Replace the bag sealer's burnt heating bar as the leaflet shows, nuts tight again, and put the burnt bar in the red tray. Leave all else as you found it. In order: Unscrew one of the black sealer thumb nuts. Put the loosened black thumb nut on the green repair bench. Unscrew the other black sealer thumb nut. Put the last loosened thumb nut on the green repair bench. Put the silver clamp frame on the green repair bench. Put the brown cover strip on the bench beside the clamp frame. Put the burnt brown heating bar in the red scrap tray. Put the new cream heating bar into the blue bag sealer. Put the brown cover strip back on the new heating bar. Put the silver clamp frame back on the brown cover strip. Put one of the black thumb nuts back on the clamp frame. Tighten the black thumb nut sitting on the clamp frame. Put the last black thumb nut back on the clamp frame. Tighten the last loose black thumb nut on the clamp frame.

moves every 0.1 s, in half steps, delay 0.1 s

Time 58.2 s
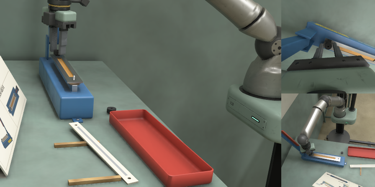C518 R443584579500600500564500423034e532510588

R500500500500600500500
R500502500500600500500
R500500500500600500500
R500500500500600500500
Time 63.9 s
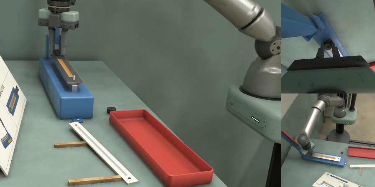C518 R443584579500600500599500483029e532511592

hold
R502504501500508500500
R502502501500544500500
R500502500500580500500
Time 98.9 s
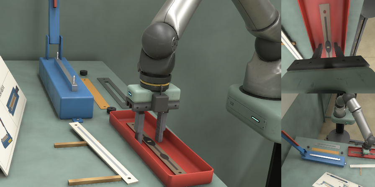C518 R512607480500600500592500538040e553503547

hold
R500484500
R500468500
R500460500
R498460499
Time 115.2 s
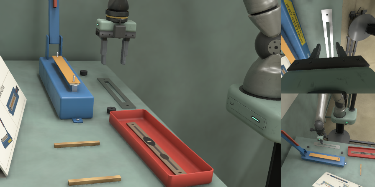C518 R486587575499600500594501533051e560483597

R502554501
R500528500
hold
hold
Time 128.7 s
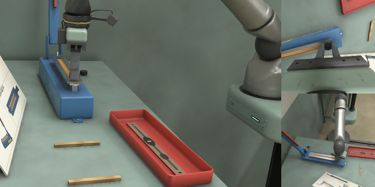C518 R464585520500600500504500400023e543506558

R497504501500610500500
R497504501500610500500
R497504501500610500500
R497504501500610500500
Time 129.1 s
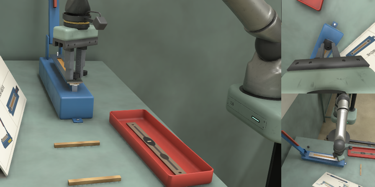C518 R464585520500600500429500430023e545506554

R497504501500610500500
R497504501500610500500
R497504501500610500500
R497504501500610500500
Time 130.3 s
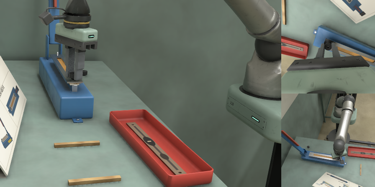C518 R464585520500600500427500569034e549509545

hold
R500500500500492500500
R502500501500454500500
R500500500500414500500
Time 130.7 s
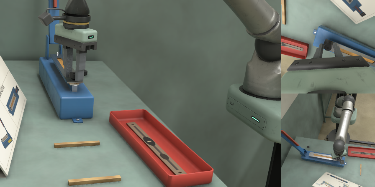C518 R463585520500600500426500567034e549509545

R500500500500396500500
R500500500500392500500
R501498498500390500500
R498498499500390500500
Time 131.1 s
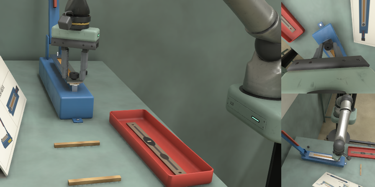C518 R464585520500600500400500499034e547507549

R499500502500392500500
R500502500500392500500
R501500498500392500500
R500500500500392500500
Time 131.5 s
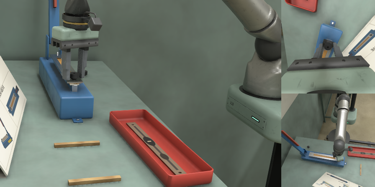C518 R463585520500600500434500425034e545506554

R500500500500392500500
R500500500500392500500
R500500500500392500500
R500500500500392500500
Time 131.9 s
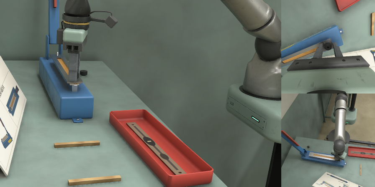C518 R464585520500600500511500401034e543506559

R500500500500392500500
R499500502500392500500
R499500502500392500500
R500500500500392500500
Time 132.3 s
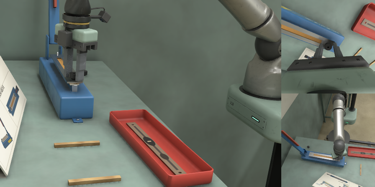C518 R463585520500600500581500441034e541506563

R500500500500392500500
R500500500500392500500
R500500500500392500500
R500500500500392500500
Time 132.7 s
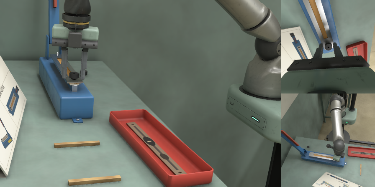C518 R463585520500600500598500520034e538507568

R500500500500392500500
R500500500500392500500
R500502500500392500500e486510524
R500502500500396500500
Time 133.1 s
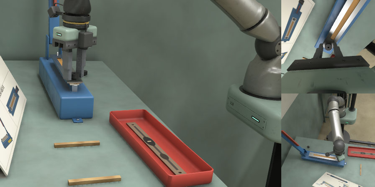C518 R463585520500600500551500586034e536509572

R500500500500422500500
R501498498500452500466
R500498500500478500500
hold
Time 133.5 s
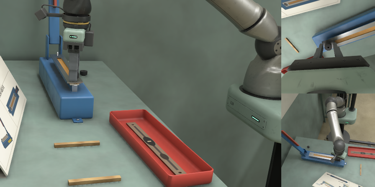C518 R463585520500600500497500600034e533511575

R500500500
hold
R500500500500516500500
R500500500500536500500
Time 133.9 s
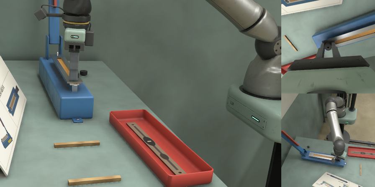C518 R463585520500600500493500600024e533511575

R500500500500566500500
R500500500500594500500
R500500500500606500500
R500500500500608500500
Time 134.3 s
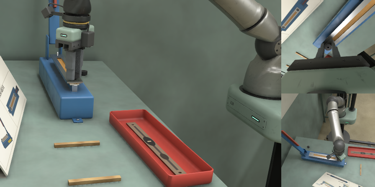C518 R464585520500600500548500588024e535509573

R500500500500608500500
R501500498500608500500
R501500498500608500500
R499500497500608500500
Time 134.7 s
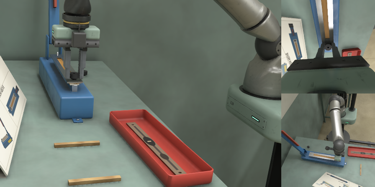C518 R464585520501600500597500523024e538507569

R498500499500608500500
R498500499500608500500
R498500499500608500500
R498500499500608500500
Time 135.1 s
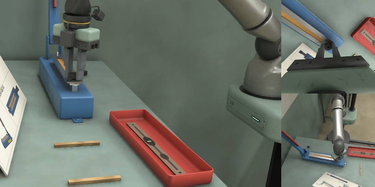C518 R464585520500600500588500453024e540506564

R498500499500608500500
R498500499500608500500
R498500499501608498500
R498500499501610498500
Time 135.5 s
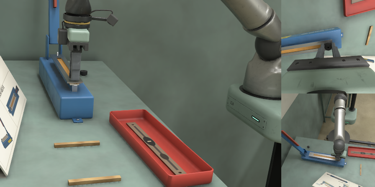C518 R464585520500600500514500401024e543505560

R497500501500608500500
R497500501502608501500
R497500501502608501500
R497500501502608501500
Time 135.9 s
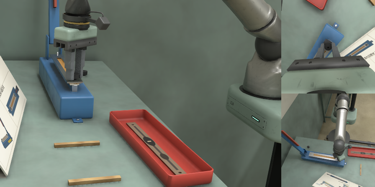C518 R464585520500600500436500423024e545506555

R497498501500608500500
R499498502500608500500
R499498502500610500500
R499498502501610498500
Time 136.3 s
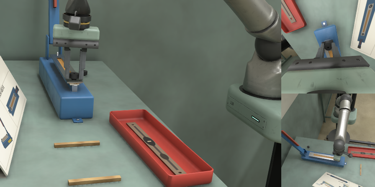C518 R464585520500600499401500485024e547507550

R499498502501608498500
R499498502501600498500
R499498502500562500500
R500498500500522500500
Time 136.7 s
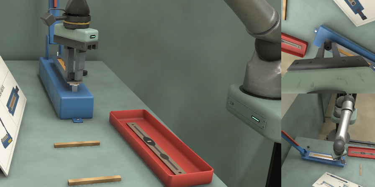C518 R464585520500600500425500566024e548508546

hold
hold
R499498502500498500510
hold
hold
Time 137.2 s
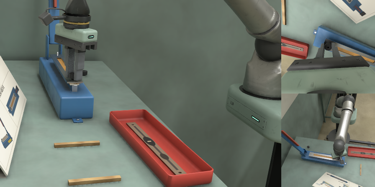C518 R464585520500600500427500569024e549508546

hold
R501502498500494500500
R503502499500454500500
R502500501500412500500
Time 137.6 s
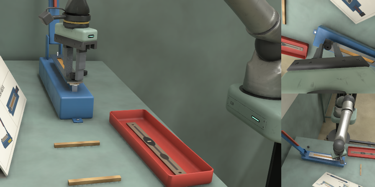C518 R463585520500600500426500567034e549508546

R500500500500396500500
R498500499500392500500
R500500500500390500500
R500498500500392500500
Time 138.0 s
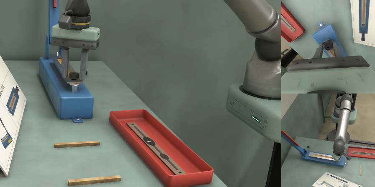C518 R464585520500600500400500499034e547507550

R500500500500392500500
R500500500500392500500
R500500500500392500500
R500500500500392500500
